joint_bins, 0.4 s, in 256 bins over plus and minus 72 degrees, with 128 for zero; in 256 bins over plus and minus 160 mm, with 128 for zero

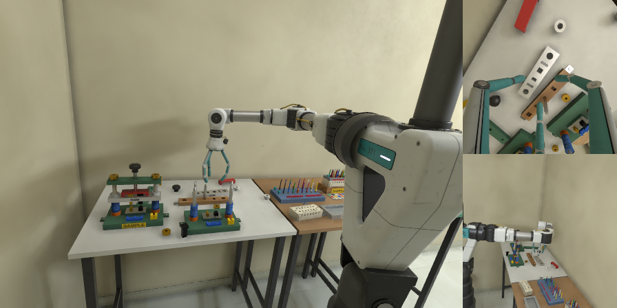R joints 85 88 -88 86 -90 85 59, 434 -565 97, 0 0 -100, -49 87 0, 74, tips 0 -44 199, 38 22 199, -38 22 199. Torso joints 359. Base. Camera 322 417 515, 3 -96 -28, -99 -7 10

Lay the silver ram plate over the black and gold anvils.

121 126 125 126 128 119 128 109 128 128 128 128 128 128 128 128 128 128 128 128 128
